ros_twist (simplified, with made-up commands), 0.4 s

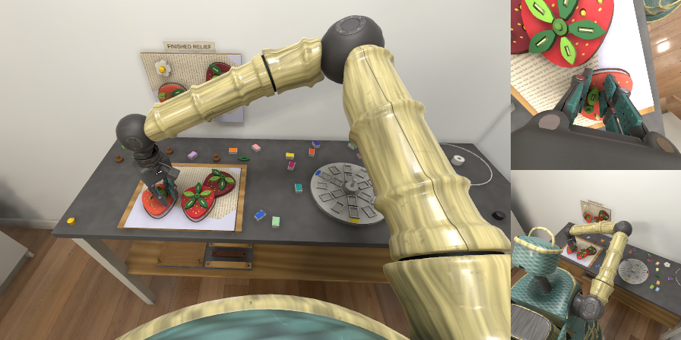R 603 196 51, 0 -1 -100, -63 78 -1, 23. Base. Head -8 46. Camera 130 -11 612, 69 -10 -72, -14 -99 0

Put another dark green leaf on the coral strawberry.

twist: {linear: {x: -0.002, y: -0.001, z: 0.060}, angular: {x: 0.00, y: 0.00, z: 0.00}}
gripper: {position: 0.023}
cmd_vel: {linear: {x: 0.000, y: 0.000}, angular: {z: 0.000}}
head: {pan: 0.00, tilt: 0.00}
